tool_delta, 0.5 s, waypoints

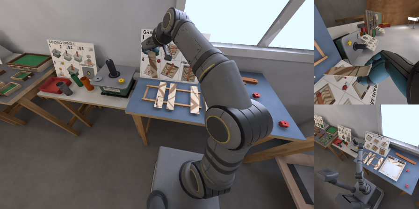R -28 263 506, 12 79 60, -98 -1 20, 23, tips 13 14 104, 12 63 105, 5 36 58. Base. Camera 1371, 0 80 60, 100 0 0

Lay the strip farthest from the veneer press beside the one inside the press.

R492363507519525564485t500505499i500495499m500500501
